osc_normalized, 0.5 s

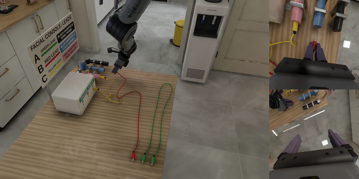R 565 12 386, 8 11 -99, 99 14 10, 94. L 406 183 60, 44 15 -89, 34 -94 0, 12. Base. Camera -256 948 816, 41 -61 -67, -83 -56 0

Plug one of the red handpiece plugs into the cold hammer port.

[0.000, 0.000, 0.000, 0.000, 0.000, 0.000, -1.00, 0.156, 0.060, -0.002, 0.011, 0.007, -0.001, 0.99, 0.000, 0.000, 0.000]
